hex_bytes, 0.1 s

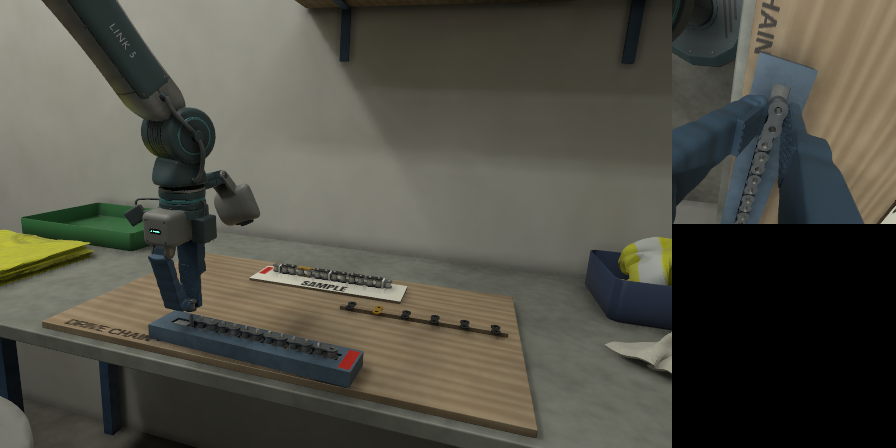R -212 273 646, 2 100 5, 34 -6 94, 16. Base. Camera 345, 1 22 98, 100 -5 0

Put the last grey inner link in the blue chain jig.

7FB80581C8017F280FE3E800800800
